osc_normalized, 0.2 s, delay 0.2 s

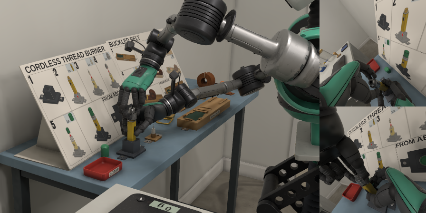R 524 132 64, 2 90 -43, 100 -3 -1, 14, tips 16 32 124, 24 62 125, 6 61 125, -10 43 56, -22 42 51. L 524 136 123, 0 0 -100, -33 -95 0, 27, tips 15 -26 124, 23 -68 125, 6 -67 125, -10 -43 56, -22 -41 51. Camera 93 1262 530, 28 -91 -31, -95 -31 3

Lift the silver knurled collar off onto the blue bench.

[0.000, 0.000, 0.000, 0.000, 0.000, 0.000, 1.00, 0.000, 0.000, 0.000, 0.000, 0.000, 0.000, 0.000, 0.000, 0.000, 0.000, 0.000, 0.000, 0.000, 0.000, 0.000, -0.002, 0.001, -0.002, -0.004, 0.000, -0.655, 0.35, 0.000, 0.000, 0.000, 0.000, 0.000, 0.000, 0.000, 0.000, 0.000, 0.000, 0.008, 0.014, 0.002, 0.001, 0.018]
